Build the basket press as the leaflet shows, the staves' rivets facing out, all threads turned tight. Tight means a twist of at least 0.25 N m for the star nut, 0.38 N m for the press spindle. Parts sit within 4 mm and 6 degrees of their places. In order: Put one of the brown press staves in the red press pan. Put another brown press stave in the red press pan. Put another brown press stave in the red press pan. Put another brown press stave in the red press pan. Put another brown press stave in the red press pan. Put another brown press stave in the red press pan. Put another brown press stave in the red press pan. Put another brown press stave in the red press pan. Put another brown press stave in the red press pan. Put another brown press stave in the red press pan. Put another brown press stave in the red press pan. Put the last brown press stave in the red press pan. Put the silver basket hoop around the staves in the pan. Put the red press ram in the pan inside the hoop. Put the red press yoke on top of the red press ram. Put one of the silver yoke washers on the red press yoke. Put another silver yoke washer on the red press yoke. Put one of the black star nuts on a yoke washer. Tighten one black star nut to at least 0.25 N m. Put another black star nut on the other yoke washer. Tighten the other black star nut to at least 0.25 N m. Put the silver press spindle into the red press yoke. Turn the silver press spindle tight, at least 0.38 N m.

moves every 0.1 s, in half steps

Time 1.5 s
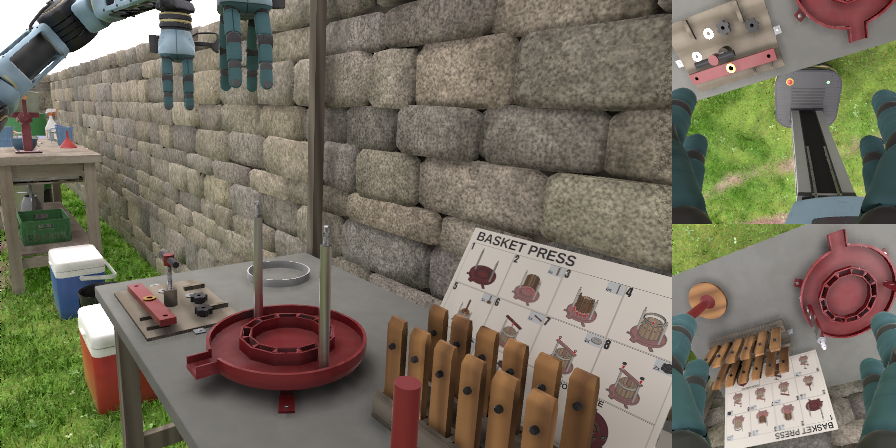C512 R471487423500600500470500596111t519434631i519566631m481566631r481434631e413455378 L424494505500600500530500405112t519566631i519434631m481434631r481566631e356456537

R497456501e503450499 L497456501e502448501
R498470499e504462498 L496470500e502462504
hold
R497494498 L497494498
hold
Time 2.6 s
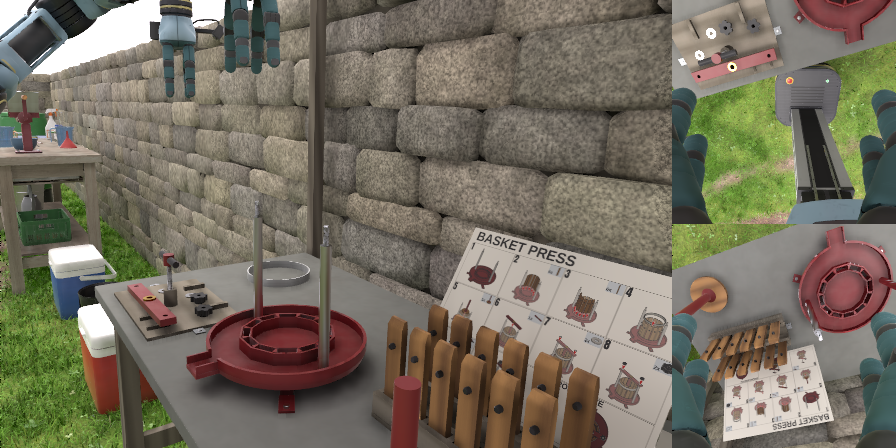C512 R474481425500600500468500595111t519434631i519566631m481566631r481434631e417448377 L425490505500600500532500405112t519566631i519434631m481434631r481566631e357449536

B532473526
B538467531
B543462535
B547459538
B550458540
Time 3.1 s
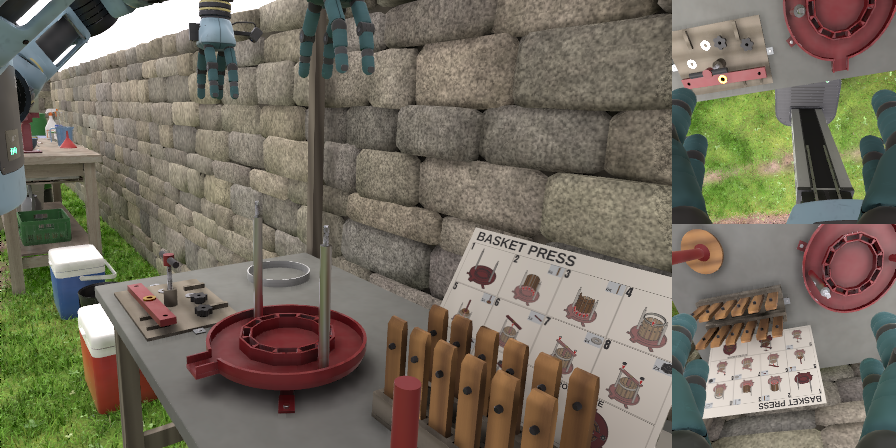C512 R503482432500600500456500590111t519434631i519566631m481566631r481434631e449448378 L444490505500600500544500410112t519566631i519434631m481434631r481566631e371449528

B549459541
B547460539
B543463535
B538467531
B531473526
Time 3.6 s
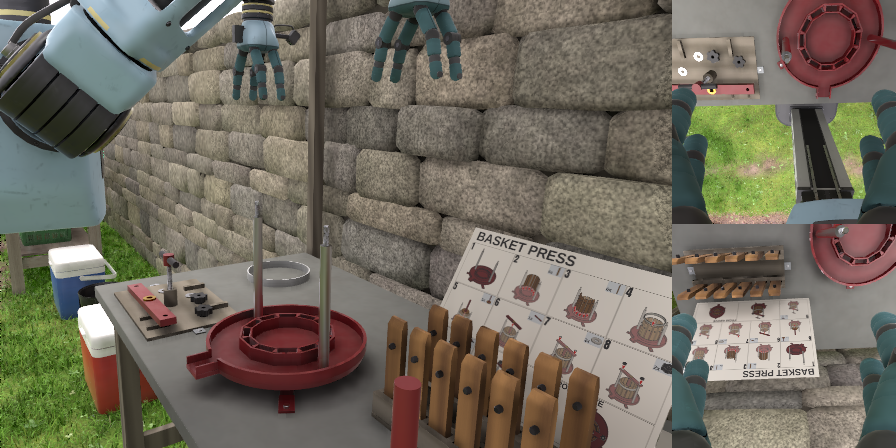C512 R531482444500600500445500583111t519434631i519566631m481566631r481434631e485448383 L463490509500600500555500417112t519566631i519434631m481434631r481566631e386449522

B523480519
B514488511
hold
hold
hold
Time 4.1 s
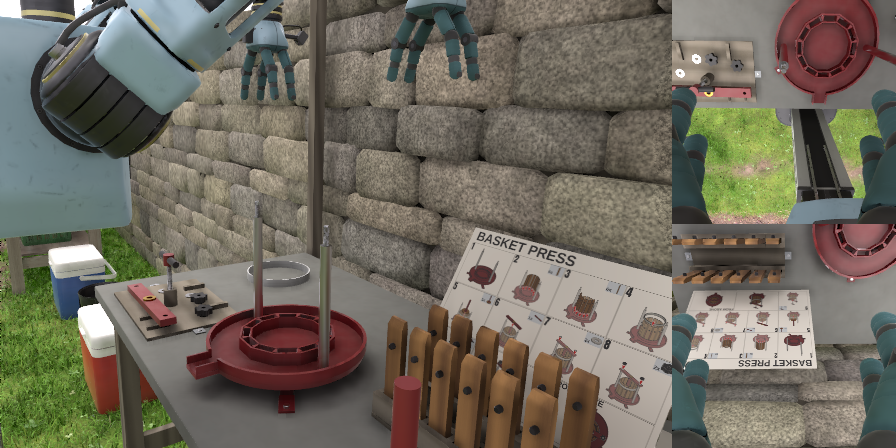C512 R535482447500600500442500582111t519434631i519566631m481566631r481434631e495447385 L466490510500600500558500418112t519566631i519434631m481434631r481566631e391449521

hold
L504502500
hold
hold
hold
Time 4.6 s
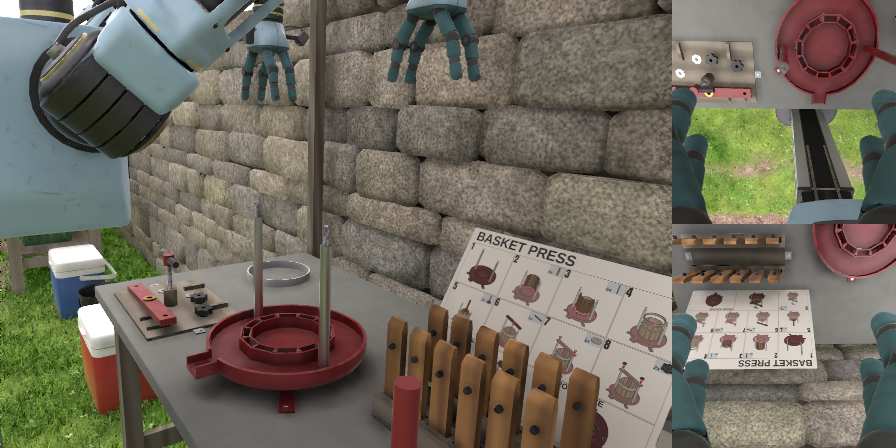C512 R536482448500600500442500582111t519434631i519566631m481566631r481434631e495448386 L466490511500600500558500418112t519566631i519434631m481434631r481566631e391449520

hold
hold
hold
hold
R498508496500496500500t500507500i500493500m500493500r500507500 L496510507500494500500t500493500i500507500m500507500r500493500
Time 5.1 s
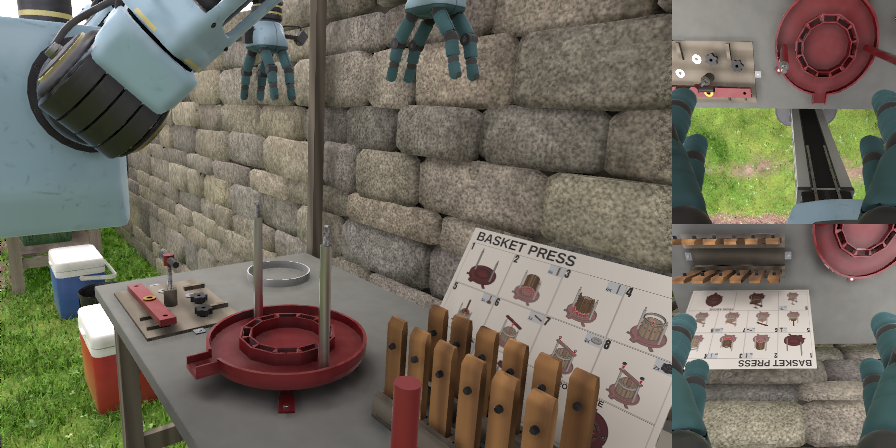C512 R536482448500600500442500582111t519434631i519565631m481565631r481435631e495448386 L466490510500600500558500418112t519566631i519434631m481434631r481566631e391449520

R496518495500490500500t500512500i500488500m500488500r500512500 L491524516501488498500t500488500i500512500m500512500r500488500
R493532492500482500500t500511500i500489500m500489500r500511500 L486546529500478496500t500488500i500512500m500512500r500488500
R492544491500476500500t500511499i500489499m500489499r500511499 L483562541501472494500t500489500i500511500m500511500r500489500
R492552491500472500500t500511500i500489500m500489500r500511500 L482574552499466493500t500489500i500511500m500511500r500489500
R493556489500470500500t500511500i500489500m500489500r500511500 L480580555499464493500t500489500i500511500m500511500r500489500
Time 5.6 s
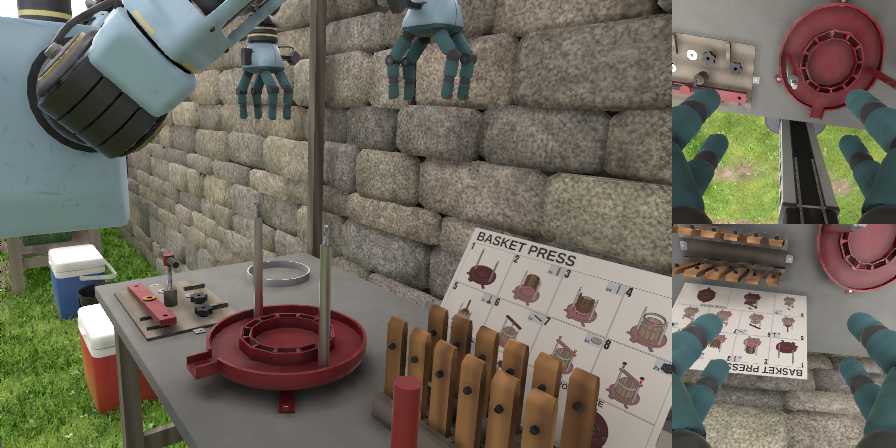C512 R535490446500600500431500573078t519453631i519548631m481548631r481452631e497449381 L464501518503600500571498430079t519547631i519452631m481452631r481548631e387452525

R493558489500470500500t500512500i500488500m500488500r500512500 L480582555499462493500t500489500i500511500m500511500r500489500
R493560489500468500500t500512500i500489500m500489500r500511500 L479582553501462494500t500489500i500511500m500511500r500489500
R493558489500468500500t500512500i500489500m500489500r500511500e526530475 L479582553501462494500t500489500i500511500m500511500r500489500e474550534
R494558487502468501500t500512500i500488500m500488500r500512500 L479582553500462496500t500488500i500511500m500511500r500489500e476560535
R494558487502470501500t500512500i500488500m500488500r500512500 L480582555499462493500t500488500i500512500m500512500r500488500e475560532
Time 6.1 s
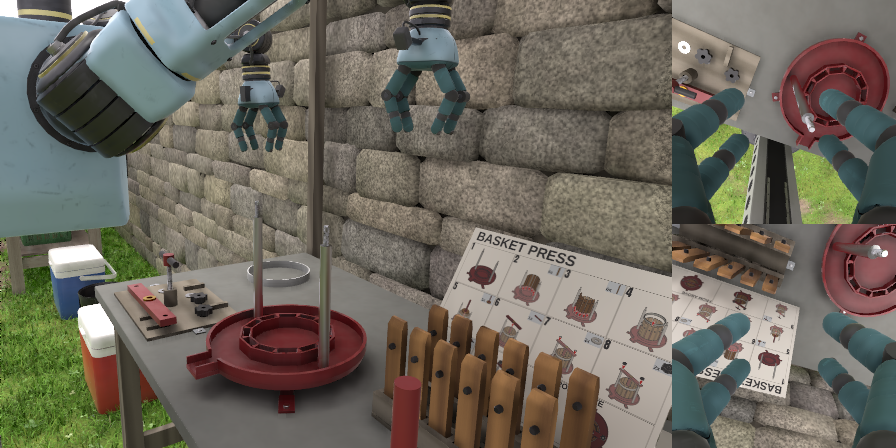C512 R534502444500600500417500556043t519472631i519532631m481532631r481468631e501453375 L460518530507600501587494451045t519529631i519467632m481467632r481533632e380462531

R493558489500470500500t500512500i500488500m500488500r500512500 L480580555499462493500t500494500i500512500m500512500r500488500e475558527
R493558489500470500500t500506500i500488500m500488500r500512500 L480580555501462494500t500494500i500506500m500506500r500494500e475556523
R491558488500468500500t500504500i500494500m500494500r500506500 L478580554501462494500i500506499m500506499r500494499e477552519
R494558487500468500500i500498499m500498499r500502499 L480582555501462494500t500491497i500512496m500512496r500488496e478556518
R494558487500468500500t500507498i500492497m500492497r500508497 L481582554501462494500t500498499i500502499m500502499r500498499e482552515
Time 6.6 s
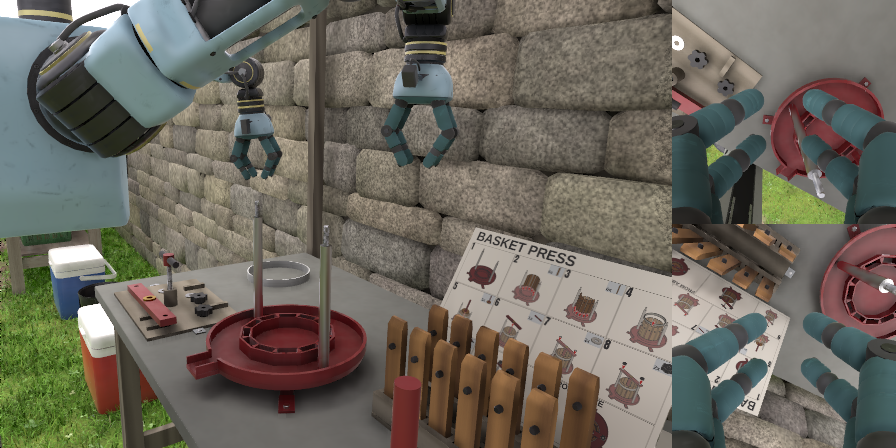C512 R533515442500600500407500536022t519482631i519520631m481520631r481480631e504458371 L457535541511599503597490476021t519518630i519481630m481481630r481519630e375473536

R494558487500470500500t500501500i500498500m500498500r500502500 L481582554501462494500t500501500i500500501m500500501r500500501e484546512
R493558489500470500500 L480580555501462494500
R493558489500470500500 L480582555501462494500i500499501m500499501r500501501
R493558489502470501500 L480582555501462494500e489544507
R494558487502468501500 L481582554502462492500e490538506
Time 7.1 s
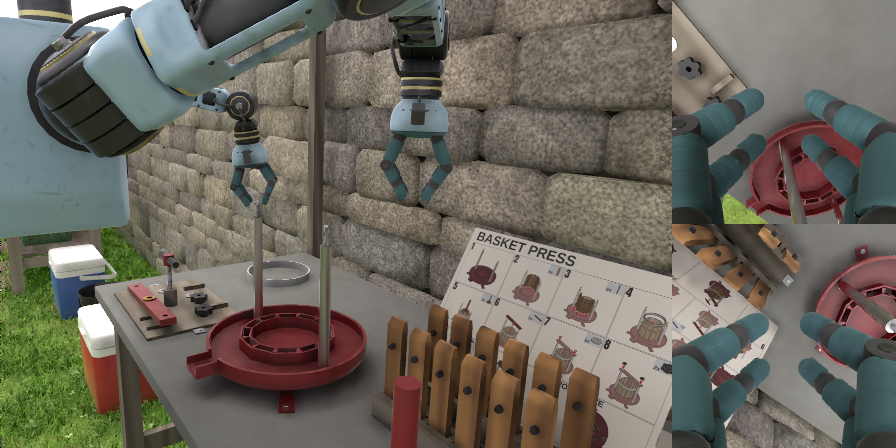C512 R532527440500600500401500515020t519482631i519518631m481518631r481482631e506462368 L454552553514599506599486503026t519521631i519479631m481479631r481521631e372482538

R494560487500468500500e515532490 L481582554502462492500
R494558487500468500500e518540489 L481580554502460492500
R493560489500470500500 L481580554501462494500e504538505
R493558489500470500500 L481580554501462494500
R494560487500470500500 L478582554499462493500
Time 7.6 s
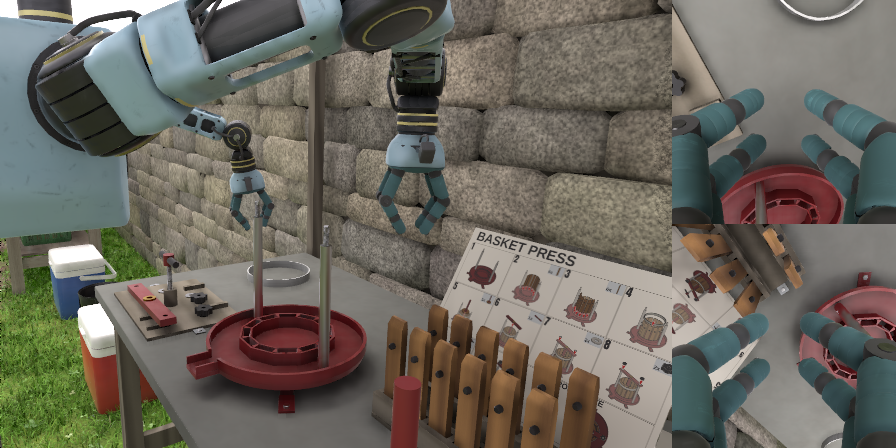C512 R531539438500600500400500493020t519482631i519519631m481519631r481481631e509469366 L450569565516598511594482529026t519521631i519479631m481479631r481521631e371489539

R494558487501468498500 L480582555499462493500
R494558487501468498500 L481580554501462494500
R493558489500468500500 L481580554501462494500
R494558487500470500500 L481580554502460492500
R494558487502470501500 L481580554502460492500
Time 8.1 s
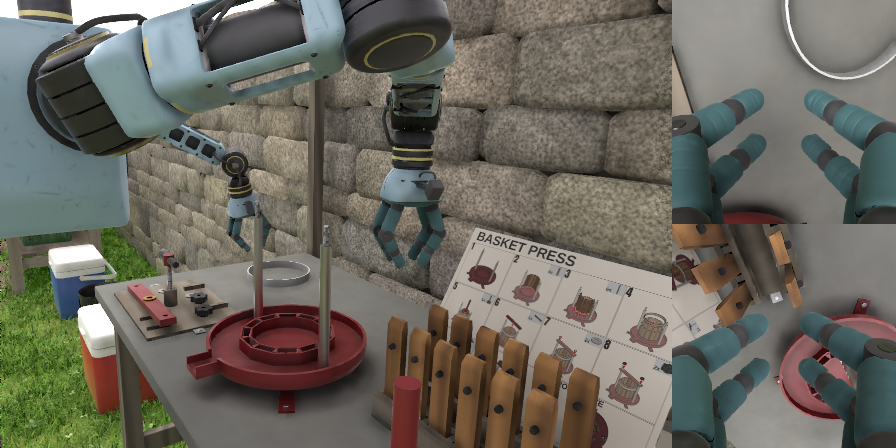C512 R529551436500600499404500471020t519482631i519519631m481519631r481481631e511474365 L446586577517598515581478554026t519521631i519479631m481479631r481521631e375496540

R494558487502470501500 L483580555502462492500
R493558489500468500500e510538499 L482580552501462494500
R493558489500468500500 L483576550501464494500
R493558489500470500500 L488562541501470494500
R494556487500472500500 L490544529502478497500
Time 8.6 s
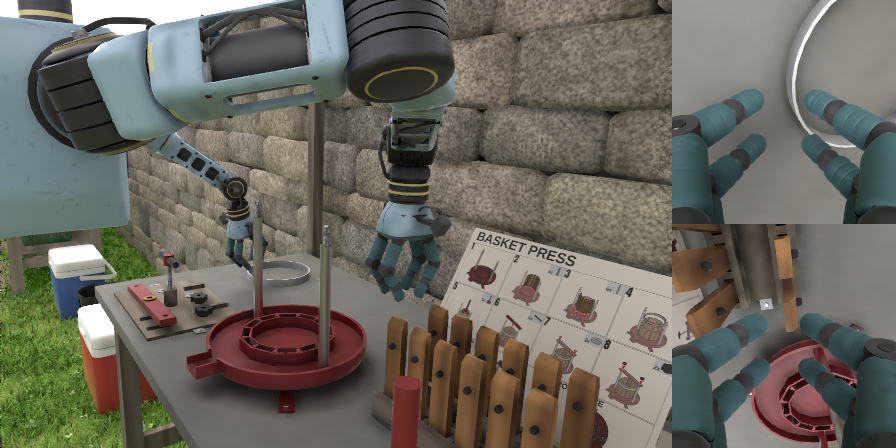C512 R528563435500600500413499451020t519482631i519519631m481519631r481481631e513481364 L443602587517597519565475572026t519521631i519479631m481479631r481521631e382504539

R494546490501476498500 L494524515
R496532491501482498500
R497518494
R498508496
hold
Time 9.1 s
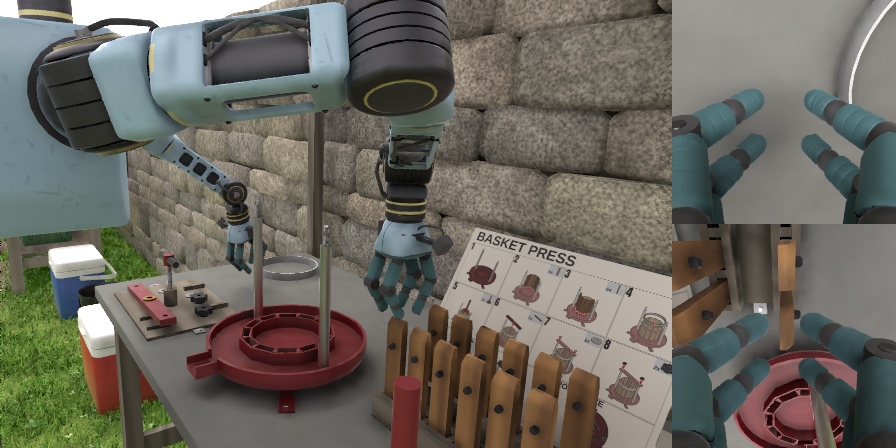C512 R528569434500600500418500442020t519482631i519519631m481519631r481481631e513484364 L443604589516597520562474574026t519521631i519479631m481479631r481521631e384507538

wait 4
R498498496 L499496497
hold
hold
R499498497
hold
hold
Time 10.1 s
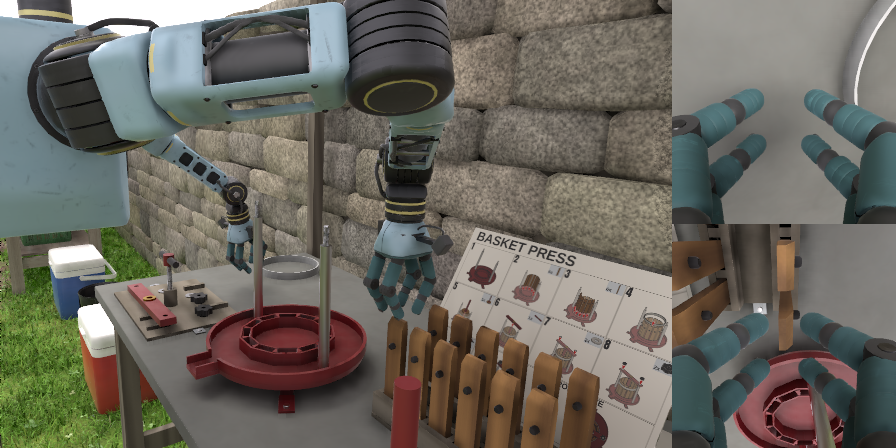C512 R528569433500600500418500442020t519482631i519519631m481519631r481481631e513484364 L443604589516597520562474574026t519521631i519479631m481479631r481521631e384506538

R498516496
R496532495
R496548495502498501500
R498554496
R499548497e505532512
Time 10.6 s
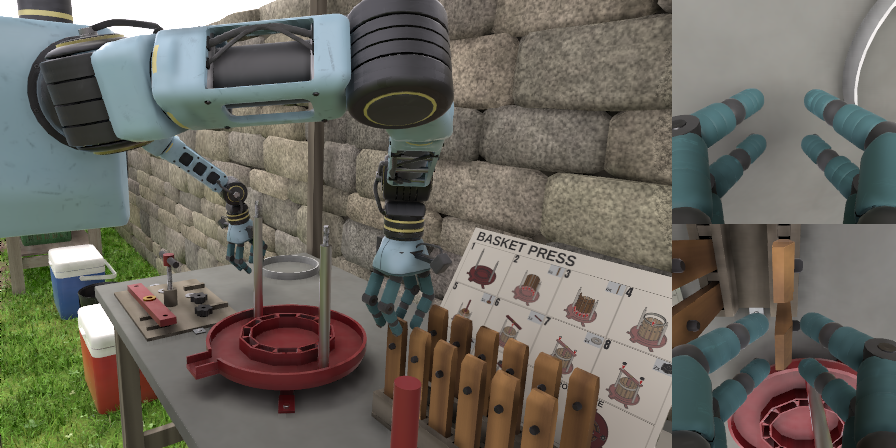C512 R527576433500600500419500442020t519482631i519519631m481519631r481481631e514486365 L443604589516597520562474574026t519521631i519479631m481479631r481521631e384506538

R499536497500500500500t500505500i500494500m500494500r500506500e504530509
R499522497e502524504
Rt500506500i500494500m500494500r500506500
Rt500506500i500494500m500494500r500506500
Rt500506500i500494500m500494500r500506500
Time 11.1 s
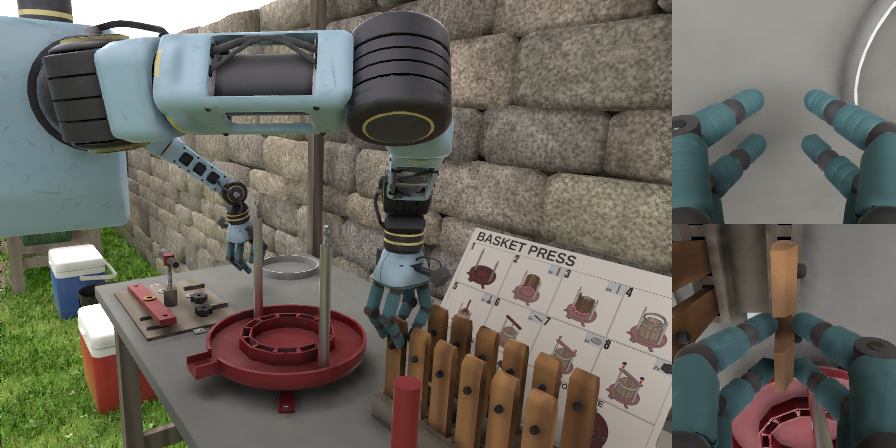C512 R527580433500600500419500442007t519489632i519513632m481513632r481488632e514490366 L443604589516597520562474574026t519521631i519479631m481479631r481521631e384506538

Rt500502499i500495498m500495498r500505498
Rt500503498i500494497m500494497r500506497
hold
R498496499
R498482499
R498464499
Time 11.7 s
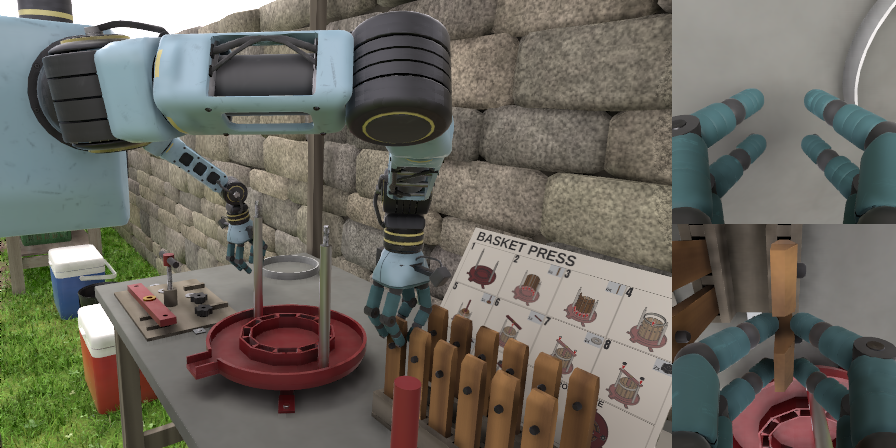C512 R527580433500600500419500442007t519489631i519512631m481512631r481488631e514490365 L443604589516597520562474574026t519521631i519479631m481479631r481521631e384506538

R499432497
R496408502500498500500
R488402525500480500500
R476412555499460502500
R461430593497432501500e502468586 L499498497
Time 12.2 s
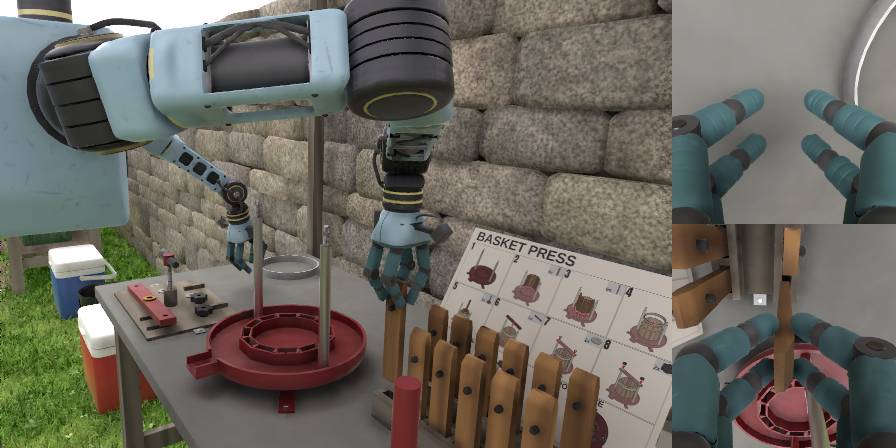C512 R526564437500600500424500435006t519489631i519512631m481512631r481488631e513485365 L443604589516597520562474574026t519521631i519479631m481479631r481521631e384506538

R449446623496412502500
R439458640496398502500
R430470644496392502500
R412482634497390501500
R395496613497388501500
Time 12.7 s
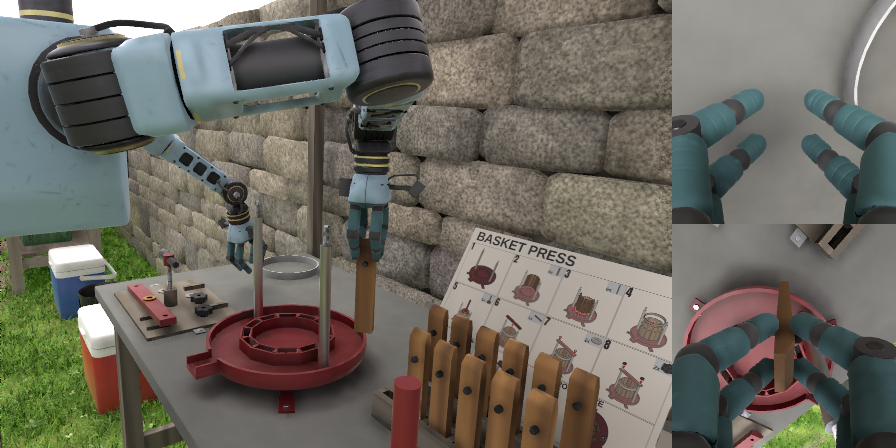C512 R514555464499600496483496402006t519489631i519512631m481512631r481488631e512482391 L443604589516597520562474574026t519521631i519479631m481479631r481521631e384506538

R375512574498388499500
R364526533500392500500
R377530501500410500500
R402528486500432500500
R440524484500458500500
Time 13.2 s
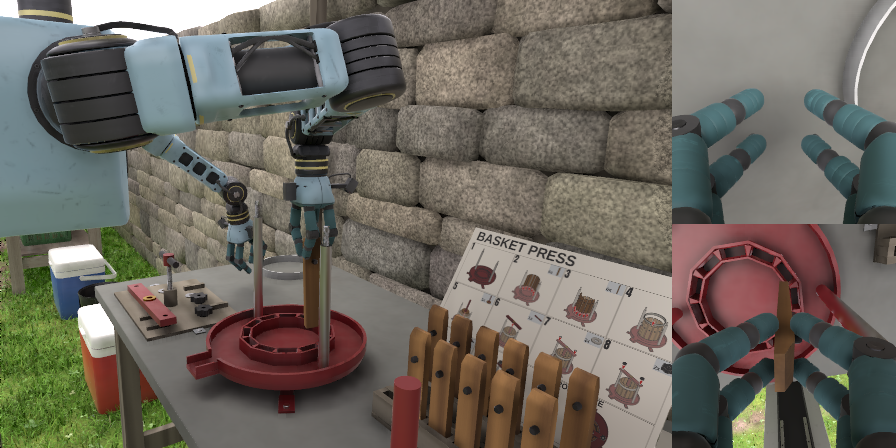C512 R490559473503600495550494413006t519489631i519512631m481512631r481488631e507484404 L443604589516597520562474574026t519521631i519479631m481479631r481521631e384506538

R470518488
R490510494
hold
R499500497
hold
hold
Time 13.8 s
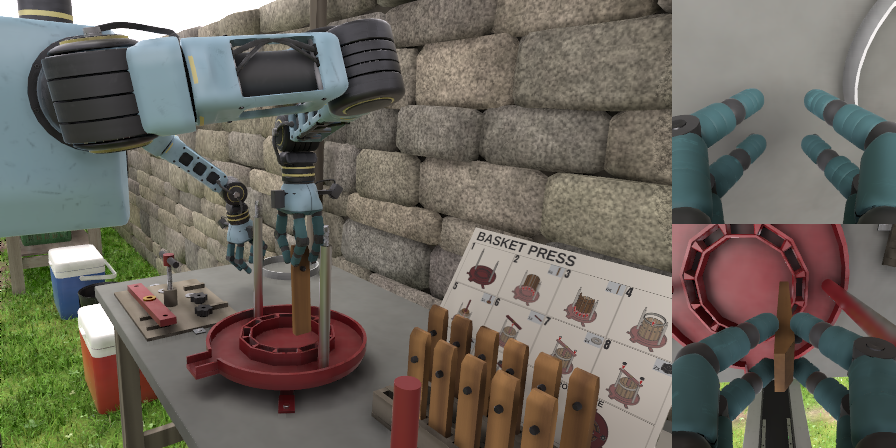C512 R486562472504600495558494418006t519489631i519512631m481512631r481488631e507485404 L443604589516597520562474574026t519521631i519479631m481479631r481521631e384506538

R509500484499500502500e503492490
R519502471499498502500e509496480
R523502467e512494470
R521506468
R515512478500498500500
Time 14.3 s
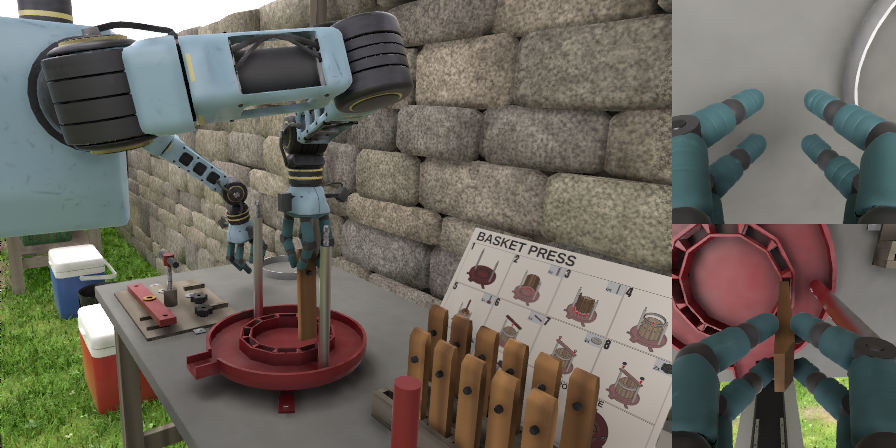C512 R490563467503600495558494419006t519489631i519512631m481512631r481488631e509484400 L443604589516597520562474574026t519521631i519479631m481479631r481521631e384506538

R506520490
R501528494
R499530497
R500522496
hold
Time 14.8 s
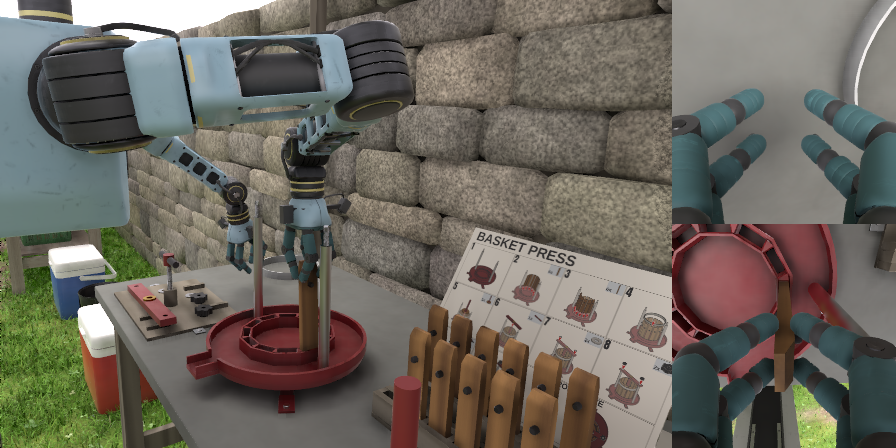C512 R490568466503600495559494419006t519489631i519512631m481512631r481488631e509486400 L443604589516597520562474574026t519521631i519479631m481479631r481521631e384506538

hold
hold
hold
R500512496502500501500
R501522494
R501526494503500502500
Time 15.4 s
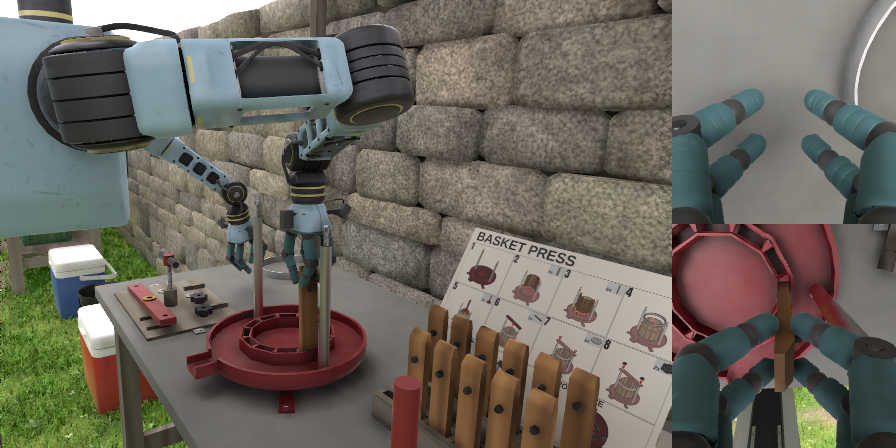C512 R490570466502600495559495419006t519489631i519512631m481512631r481488631e510487400 L443604589516597520562474574026t519521631i519479631m481479631r481521631e384506538

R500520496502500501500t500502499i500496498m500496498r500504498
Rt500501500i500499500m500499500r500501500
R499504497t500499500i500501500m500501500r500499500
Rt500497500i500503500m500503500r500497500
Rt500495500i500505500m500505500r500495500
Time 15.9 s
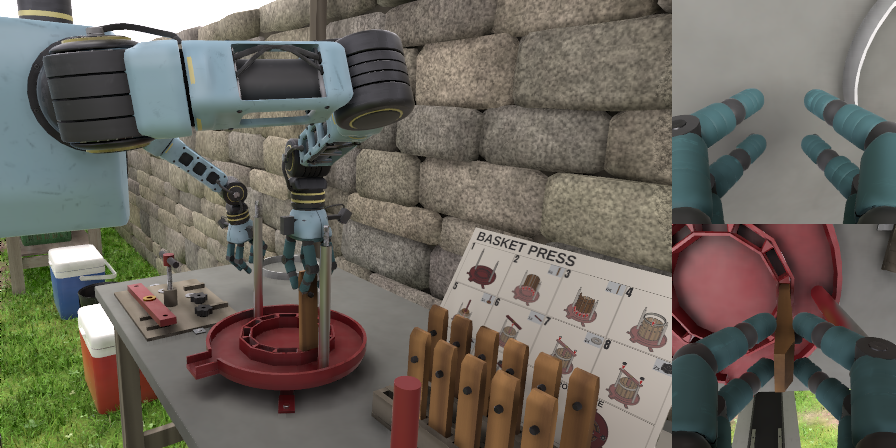C512 R490572466502600496559496419011t519487631i519514631m481514631r481486631e510489400 L443604589516597520562474574026t519521631i519479631m481479631r481521631e384506538

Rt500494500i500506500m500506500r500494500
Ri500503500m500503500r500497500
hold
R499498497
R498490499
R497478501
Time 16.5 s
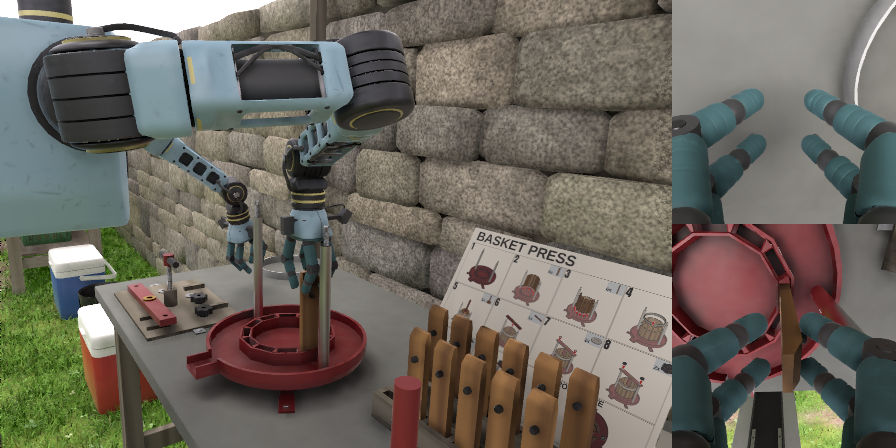C512 R491572466502600496559496419020t519482631i519518632m481518632r481482632e510489400 L443604589516597520562474574026t519521631i519479631m481479631r481521631e384506538

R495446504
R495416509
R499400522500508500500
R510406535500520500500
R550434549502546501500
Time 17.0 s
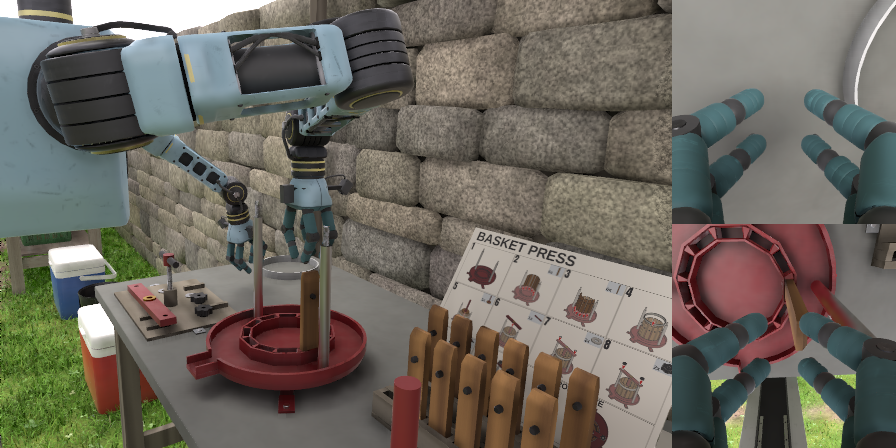C512 R490557469502600496556496417020t519482631i519518632m481518632r481482632e509483400 L443604589516597520562474574026t519521631i519479631m481479631r481521631e384506538

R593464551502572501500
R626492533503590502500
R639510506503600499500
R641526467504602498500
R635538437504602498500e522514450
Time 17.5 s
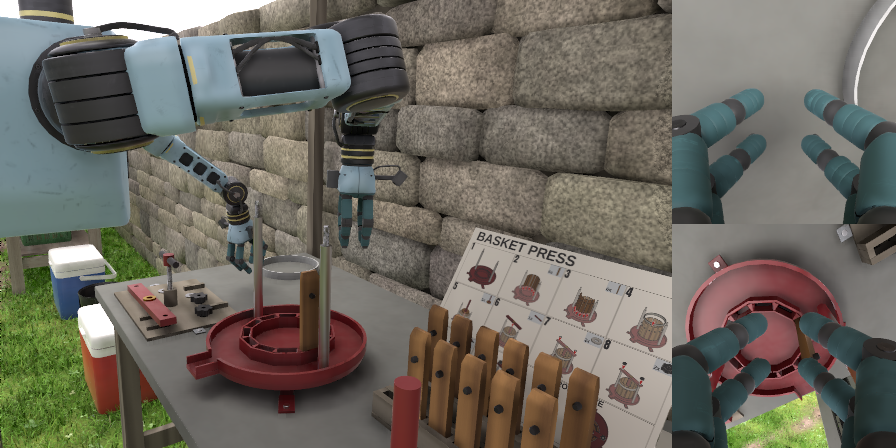C512 R513554475499600497500497400020t519482631i519518632m481518632r481482632e509484401 L443604589516597520562474574026t519521631i519479631m481479631r481521631e384506539

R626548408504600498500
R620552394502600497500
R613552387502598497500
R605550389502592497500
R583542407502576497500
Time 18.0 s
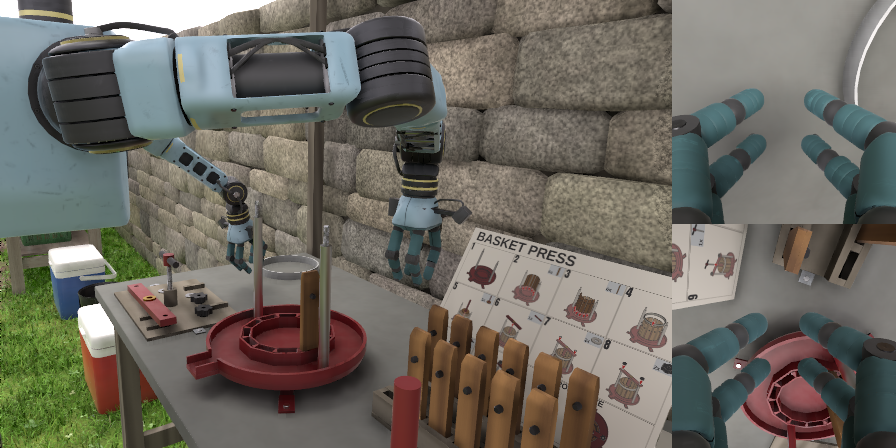C512 R538565455499600500435499424020t519482631i519518632m481518632r481482632e514488385 L443604589516597520562474574026t519521631i519479631m481479631r481521631e384506538

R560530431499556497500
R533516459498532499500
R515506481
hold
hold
